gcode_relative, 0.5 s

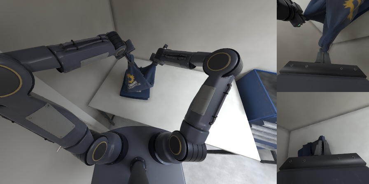R 683 -148 1069, 67 -5 -74, -34 -90 -26, 6. L 569 65 1229, 73 -13 -67, -24 87 -44, 3. Base. Head 0 57. Camera 43 0 1588, 54 0 -84, 0 -100 0

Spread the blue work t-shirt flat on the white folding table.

T1 G91 G1 X-40.0 Y-45.2 Z86.6 A10.8 B-2.8 C-9.7 S0.0
T2 G91 G1 X-12.4 Y15.3 Z45.3 A-9.5 B0.6 C10.7 S0.0
